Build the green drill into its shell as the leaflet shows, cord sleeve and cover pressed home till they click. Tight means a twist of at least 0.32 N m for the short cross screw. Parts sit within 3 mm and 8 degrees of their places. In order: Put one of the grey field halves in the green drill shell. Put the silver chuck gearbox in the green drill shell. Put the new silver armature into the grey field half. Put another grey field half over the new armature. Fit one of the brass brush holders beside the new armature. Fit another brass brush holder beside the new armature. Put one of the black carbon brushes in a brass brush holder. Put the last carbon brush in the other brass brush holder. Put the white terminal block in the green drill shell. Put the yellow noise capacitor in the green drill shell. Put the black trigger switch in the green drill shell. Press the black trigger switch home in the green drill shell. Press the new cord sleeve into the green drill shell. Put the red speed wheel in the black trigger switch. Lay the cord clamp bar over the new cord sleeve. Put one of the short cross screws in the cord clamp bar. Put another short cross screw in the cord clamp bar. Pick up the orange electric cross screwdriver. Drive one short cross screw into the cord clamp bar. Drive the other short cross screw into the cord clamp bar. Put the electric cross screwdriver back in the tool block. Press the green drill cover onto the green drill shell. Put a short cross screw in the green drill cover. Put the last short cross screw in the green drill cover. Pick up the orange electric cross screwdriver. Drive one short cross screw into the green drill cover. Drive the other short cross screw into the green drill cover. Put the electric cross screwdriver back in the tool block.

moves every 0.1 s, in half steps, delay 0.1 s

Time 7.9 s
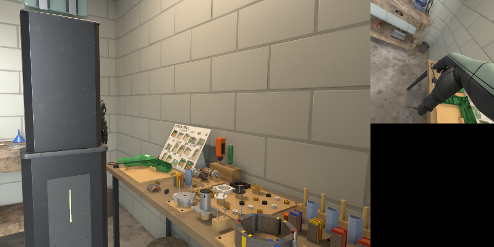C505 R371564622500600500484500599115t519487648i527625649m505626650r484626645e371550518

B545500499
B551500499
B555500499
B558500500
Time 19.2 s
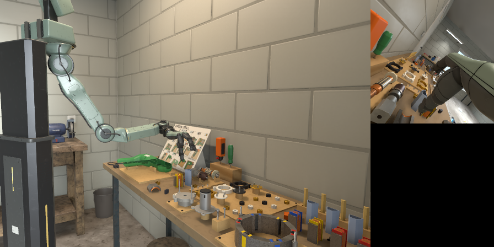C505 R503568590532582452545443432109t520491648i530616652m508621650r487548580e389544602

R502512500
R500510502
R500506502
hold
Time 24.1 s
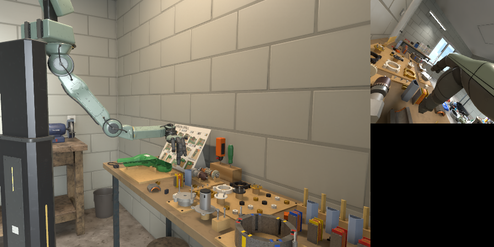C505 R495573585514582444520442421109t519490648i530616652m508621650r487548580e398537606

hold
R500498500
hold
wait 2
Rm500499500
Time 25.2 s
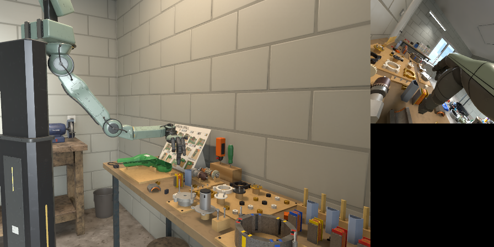C505 R495573584514582444519442421087t519489648i524620650m506570630r487548580e398537606

hold
Rm500499495
hold
hold
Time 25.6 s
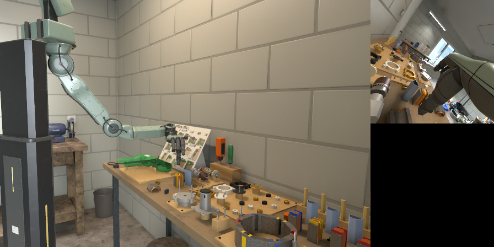C505 R495573584514582444519442421081t519487647i520622649m508552590r487548580e398537606

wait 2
R500502502504490503500t501506501i500499500
R500502502505480505500t501509501i500495500
R498504502505472505500t500511501i500493500
R498504502505468507500t500511500i500494499
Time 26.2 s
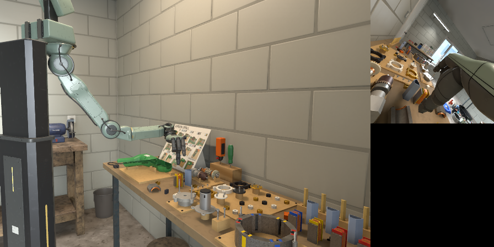C505 R495574585516583447527444421073t520493648i520616651m508552590r487548580e394540604

R497504504506466509500t500511500i500495498
R499504504507466508500t500511500i500494499
R500506502505466507500t500506500i500492500
R500504502502466509500t500505500
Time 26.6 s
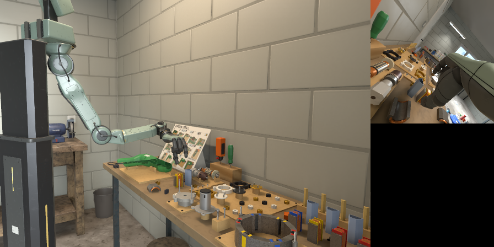C505 R495575586523587456549450428055t520507649i520608650m508552590r487548580e384547599

R499504504502466509500t500504500i500494500
R499504504502466509500t500505500i500495500m500500499
R500504502502466509500t500520498i501480498m500500497r500501497
R501504504502466509500t500503500i500496500m500500499r500500499
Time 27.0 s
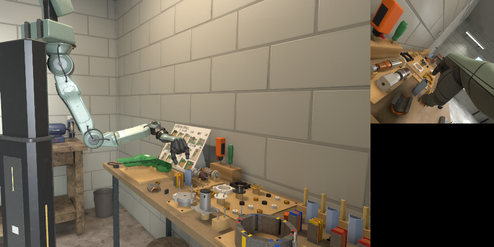C505 R495576587527589464570456443045t520512649i520600650m508552590r487548580e375551593

R501506504502466511500t500496500i500505500m500500501r500500501
R501506504500466510500t500490501i499510501
R500506502500466510500r500500501
R500504502500466510500
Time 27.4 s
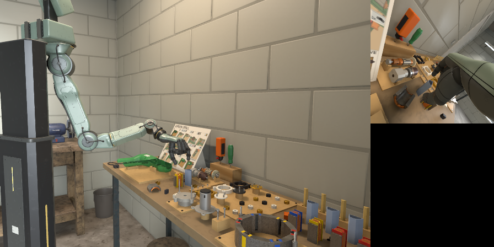C505 R495577589528592472585463464041t520515649i520598650m508552590r487548580e370553589

R501504504498466510500
R501504504498466510500
R501504504496466509500
R501506506496466507500
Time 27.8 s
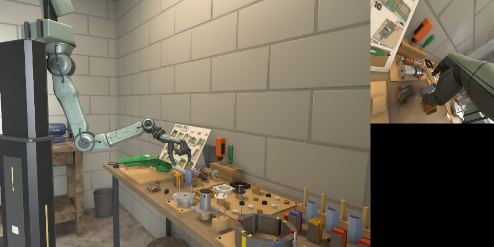C505 R495578590527594478595470488044t520513649i519599650m508552590r487548580e368554586

R501506504496466507500
R501504504494466509500
R503502507494466509500
R503504505494466507500
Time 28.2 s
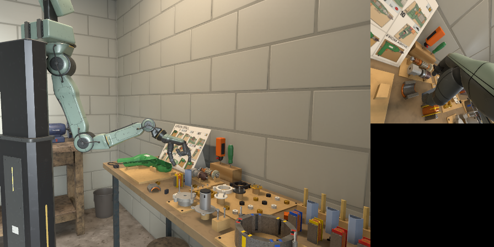C505 R496580591527594481596476515044t520513649i519599650m508552590r487548580e369554584

R501506504494466507500
R499506506492466507500
R501504506491466506500
R501506506491466506500
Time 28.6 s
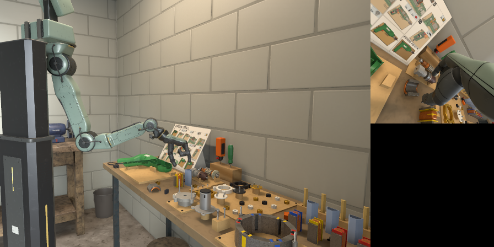C505 R496581592526595483590483541044t520513649i519599650m508552590r487548580e372553582

R501506506491466506500
R501506504491466504500
R501506506491466504500
R499506506491468504500
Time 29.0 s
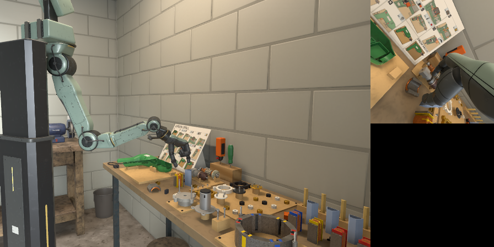C505 R496582594527595482576490564044t520513649i519599650m508552590r487548580e377551581

R501502504491472502500
R499504504493478503500
R500502502498486502500
hold
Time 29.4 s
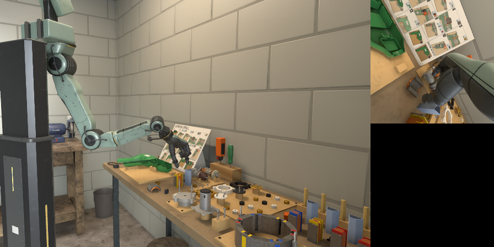C505 R496583595529594482561496579044t520513649i519599650m508552590r487548580e381549580

R500500500500500500500
hold
hold
hold
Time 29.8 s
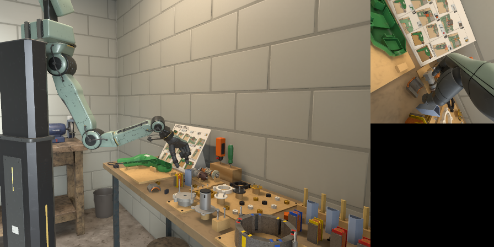C505 R496583595530594483559496581044t520513649i519599650m508552590r487548580e382549580

hold
R498512500
R498528502
R500546502
R500558502498498500500
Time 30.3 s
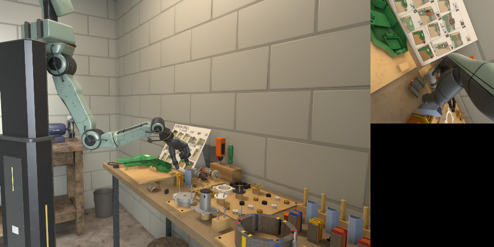C505 R496586595529594483559496581044t520513649i519599650m508552590r487548580e381549580

R500556502
R500544502
R500530500
R498520500
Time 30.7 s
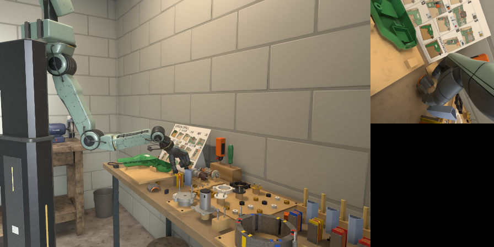C505 R496598595529594482558497581044t520513649i519599650m508552590r487548580e380550580

R498512500
hold
hold
hold
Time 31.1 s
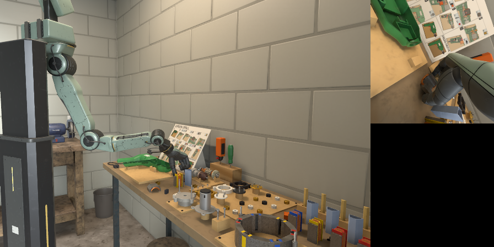C505 R496601595530594482558497581044t520513649i519599650m508552590r487548580e379550580

hold
Rt500505500i500497500
Rt500506500i500495500
Rt500506500
Rt500504500i500495500
Rt500499500i500495500
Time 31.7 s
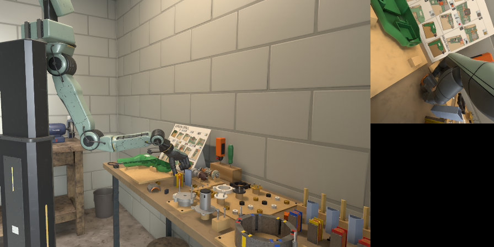C505 R496601595530594482558497581036t520518649i520594650m508552590r487548580e379550580

Ri500494500
Rt500508499i501491499m500500498r500500499
Rt501520497i502484497m500499496r500500496
Rt502529495i503477495
Rm500500496r500500496
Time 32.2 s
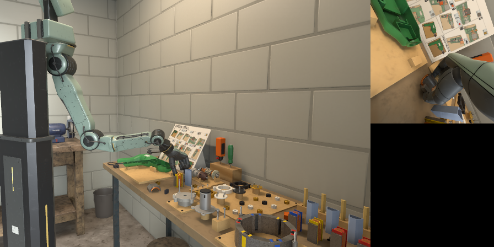C505 R496601595530594482558497581033t519519649i520590650m508552587r487548577e379550580

Rt502528494i503475494m500500496r500500497
Rm500500496r500500497
Rm500500496r500500497
R500498500m500500496r500501497
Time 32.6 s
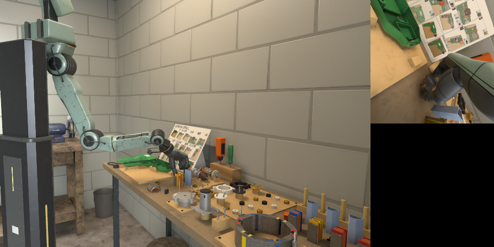C505 R496601595530594482558497581032t519520649i519591650m508552582r487548573e379550580

hold
Rm500501497r500501497
hold
R500496500
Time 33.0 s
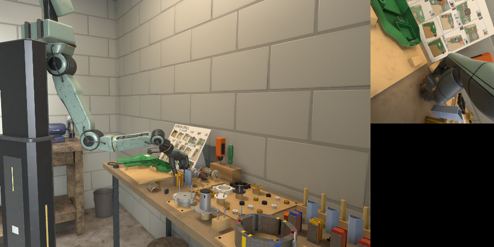C505 R496601595530594482558497581032t520520649i519591650m508553578r487550570e379550580

Rm500501498r500501498
hold
hold
R497484504
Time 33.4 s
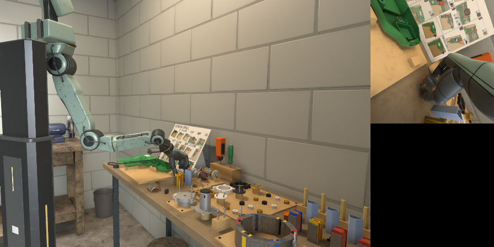C505 R496601595530594482558497581033t520520649i519591650m508554576r487551568e380550580

R494466509500502500500
R480450527500506500500
R465440548500510500500
R454438562500512500500
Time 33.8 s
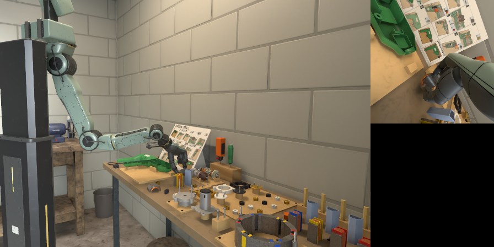C505 R493593599529594481561497579033t520520649i519591650m508554576r487551567e378551581

R448444571500514500500
R445464578500516500500
R442482582500518500500
R440492583500518502500
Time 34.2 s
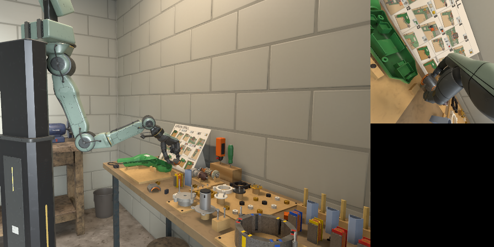C505 R482583616527594478570497572033t520520649i519591650m508554576r487551567e369553586

R439496585500516502500
R439500585500516500500
R439500585500516500500
R443500578500516500500
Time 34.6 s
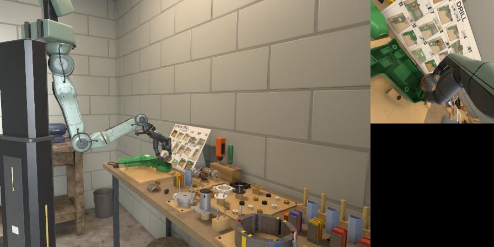C505 R468582634524594474579497562033t520520649i519591650m508554576r487551567e361555590

R451502567500514500500
R468510544502508500500
R485516521502504500500
R495510505
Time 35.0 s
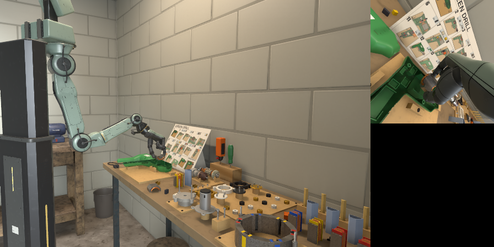C505 R459584647522594472584497554033t520520649i519591650m508554576r487551567e358555593

hold
R500500500
hold
R500498500
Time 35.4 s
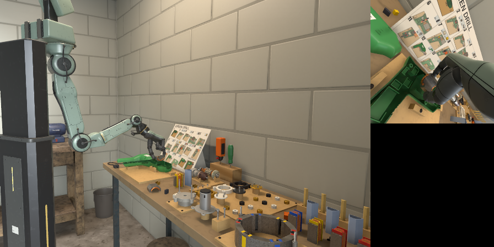C505 R458585647521594472584497554033t520520649i519591650m508554576r487551567e357555593

hold
hold
hold
R498502500502494502500
R498506500504488503500
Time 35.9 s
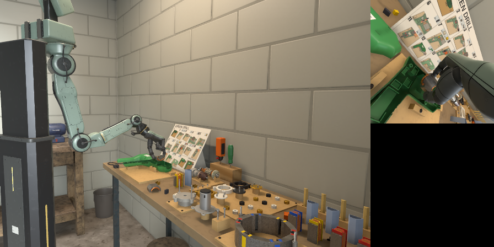C505 R458585647521594473584497555033t520520649i519591650m508554576r487551567e357555593

R498508500505486503500
R496506497505488503500
R498506498502492502500
R500506500
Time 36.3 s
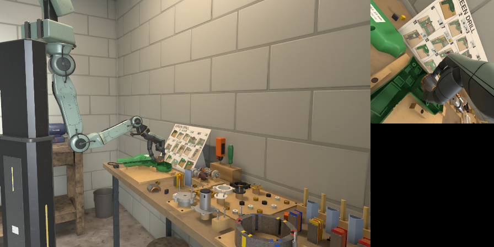C505 R458587647521595478578497562033t520520649i519591650m508554576r487551567e356556591

R500506502
R500504500
R500502498
R501500496
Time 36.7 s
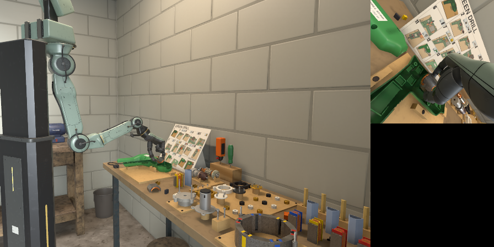C505 R458588647521595478578497563033t520520649i519591650m508554576r487551567e356556591

hold
R500498498
R500500500498500498500
R500502500495500497500
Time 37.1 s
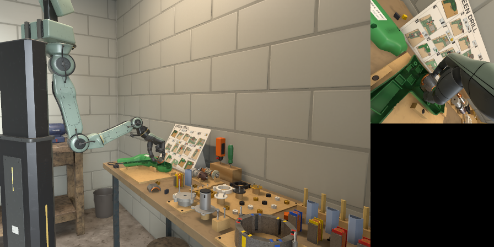C505 R458588647521595478578497563033t520520649i519591650m508554576r487551567e356556591

R500504502495500497500
R500502502495500497500
R498502502496500497500
hold
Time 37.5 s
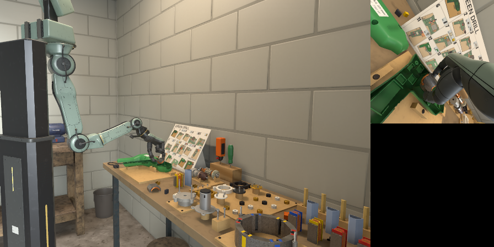C505 R458589647524594474578498563033t520520649i519591650m508554576r487551567e356556591

hold
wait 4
R498500500
hold
hold
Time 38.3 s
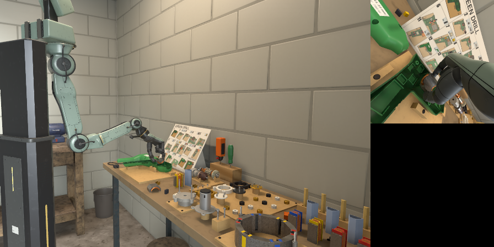C505 R458590647524593474578498563033t520520649i519591650m508554576r487551567e355556591

hold
Rt500514498i501487498
Rt500499500i500499500
Ri500501500
Rt500499500
hold
R500500500t500499500i501500500
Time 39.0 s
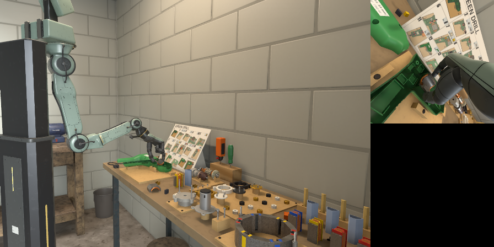C505 R458589647524593474578498563036t520519649i519593650m508554576r487551567e355556591

Rt500496500i500504500m500500501r500500501
Ri500504500m500499506r500498506
Rt500498500m500498509r500499506
Rm500498509r500499507
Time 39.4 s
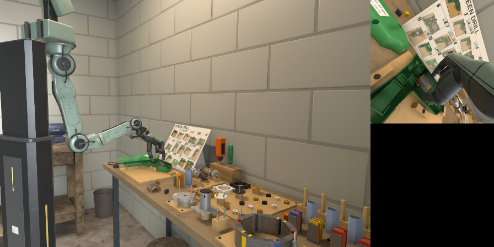C505 R458590647524593474578498563040t520516649i519596650m508553577r487550569e355556591

Rm500500507r500499506
Rm500501505r500499505
Rr500500503
Rr500500502
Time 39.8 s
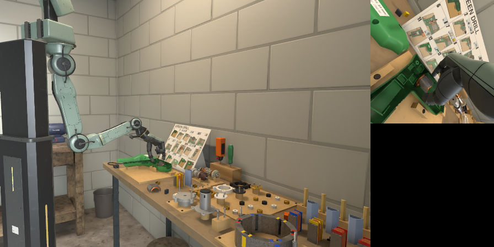C505 R458590647524593474578498563040t520515649i519597650m508552588r487548578e355556591

hold
hold
R500488500
R500476500
R508464493
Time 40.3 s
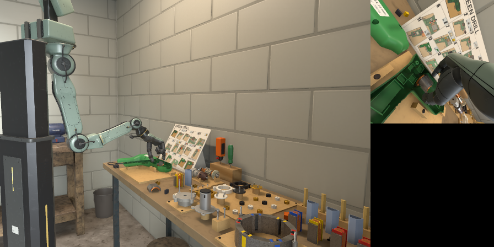C505 R458589647524593474578498563040t520515649i519597650m508553589r487548580e355556591

R517454485
R532456472
R542466464
R537476471
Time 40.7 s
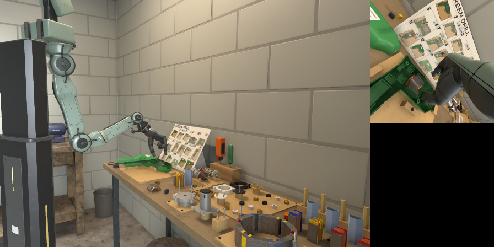C505 R462580643524593474578498563040t520515649i519597650m508553589r487548580e359555593

R522486482
R508494491
hold
R500500500
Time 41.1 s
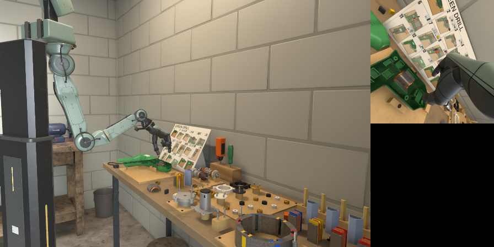C505 R467576639524594474578498563040t520515649i519597650m508553589r487548580e363554593

hold
hold
hold
Rt500499500i500502500m500500501
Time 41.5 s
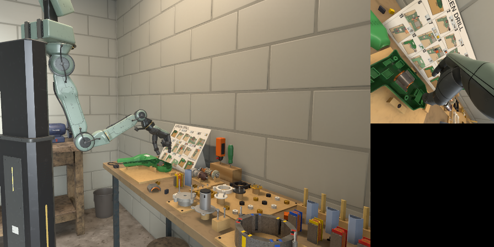C505 R467576639524593474578498563040t520515649i519597650m508553589r487548580e363554593

Rt500493501i502509501m499501514
Rt500483501i506519501m498517541
Rt500477499i507520500m499543554
Rt500480498i507516499m501568542
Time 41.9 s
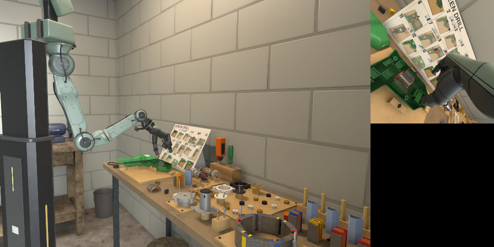C505 R467576639524593474578498563063t520503650i523611651m506560620r487548580e363554593

Rt500488498i506511498m502548520
Rm502530503
Rm501512499
Ri501500500
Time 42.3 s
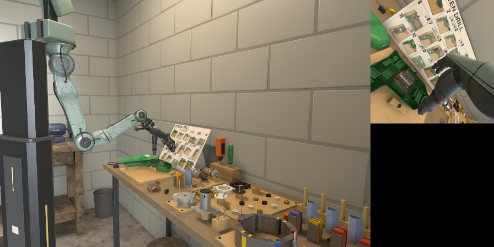C505 R467576639524593474578498563115t520488648i530625649m508620651r487548580e363554593

hold
R505498495t500507501i500497501m500495500
R515498485504500499500t500511501i500493501m500491500
R533496470509500498500t500513500i500491500m500489500
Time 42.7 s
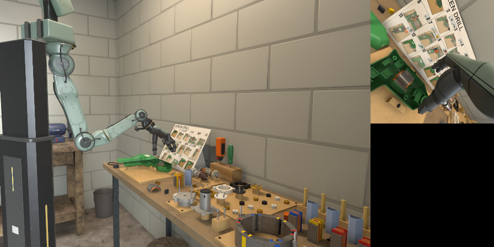C505 R468576638524594474578497563112t520492648i531624650m508622650r487548580e363554593

R551492451515498499500t500511500i500490500m500489500
R566490440519498498500t500510500i500491499m500490500
R573490434519500498500t499510500i500490500m500489500
R574490432519500496500t500511500i500490500m500489500
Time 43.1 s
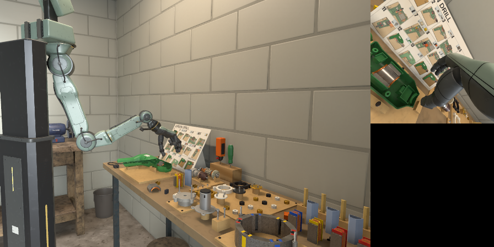C505 R480574627525596486577489563084t520506649i531610650m508608650r487548580e368554590

R573490434521500496500t500511500i500489500m500489500
R573490434521502496500t500510500i500489500m500489500
R574488432519502496500t500508500i500489500m500490500
R574490432519502496500t500502500i500495500m500495500
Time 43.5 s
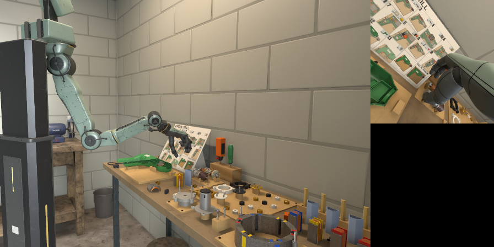C505 R497572613527596501577478560057t520519649i531596650m508594650r487548580e378551585

R573490434520502494500t500502500i500495500m500497500
R571490435520502494500t500499500i500499500
R566492436519504496500t500508499i500495499m500495499r500500498
R556492446515504497500t500501500i500499500m500499500r500501500
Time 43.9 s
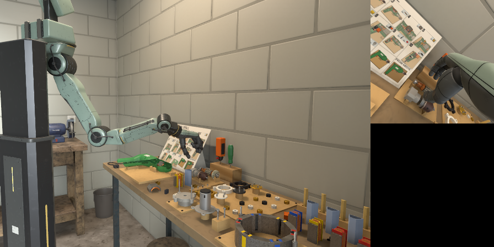C505 R513570599530594515577466555050t520521649i531591650m508590650r487548580e390545578

R538494465511502496500t500506500i500496500m500497500r500500499
R520498482t500498501i500501501m500502501r500500501
Rt500498500
R500498502m500502500
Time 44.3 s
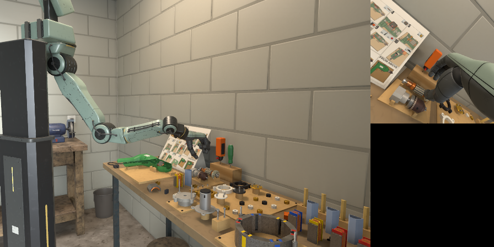C505 R521569592532592521577461551044t520525649i531588650m508588650r487548579e398540573

Rt500499500
hold
hold
hold
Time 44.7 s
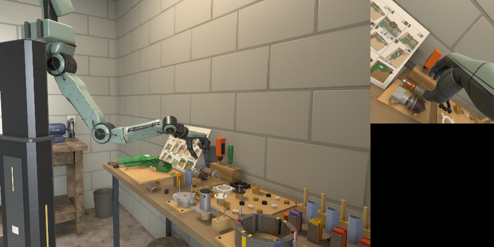C505 R521569592532592521577461551047t519523649i531589650m508589650r487548580e398540573

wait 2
R500514500
R500528500502500500500
R500540500
R500550500
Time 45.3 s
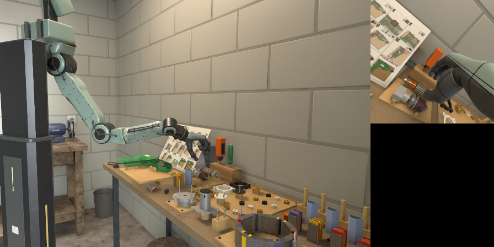C505 R521572592532592522577461551047t519523649i531589650m508589650r487548580e397540573

R500554500
R500552500
R500550500
R500550500
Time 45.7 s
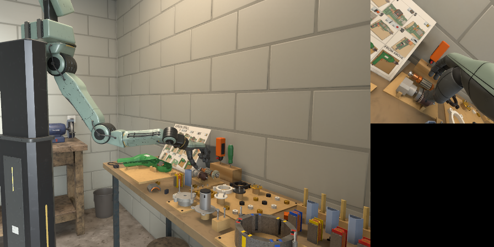C505 R521584592532592522577461551047t519523649i531589650m508589650r487548580e397540573

R500548500
R500544502
R500534502
R500524500
